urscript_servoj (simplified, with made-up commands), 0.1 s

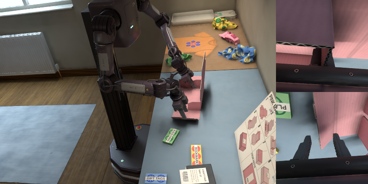R joints -5 14 0 96 -53 -66 53, 446 -220 83, 26 10 -96, -6 99 9, 46. L joints 24 41 -79 92 -4 -53 88, 429 146 18, 48 3 -88, -7 100 0, 3. Torso joints 856. Base. Camera 722 -1305 1022, -37 74 -56, 93 34 -16
right: servoj([-0.0957, 0.2514, 0.0046, 1.6782, -0.9181, -1.1441, 0.9247])
right: rq_move(148)
left: servoj([0.4209, 0.7083, -1.3705, 1.6086, -0.0726, -0.9255, 1.5413])
left: rq_move(249)
set_torso([0.856])
set_base([0.000, 0.000, 0.0000])

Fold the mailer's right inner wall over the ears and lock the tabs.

right: servoj([-0.1726, 0.3729, 0.0217, 1.6751, -0.7635, -0.9111, 0.8229])
left: servoj([0.4180, 0.6880, -1.3864, 1.5628, -0.0581, -0.9011, 1.5380])
left: rq_move(254)
set_torso([0.855])
set_base([0.000, 0.000, -0.0005])
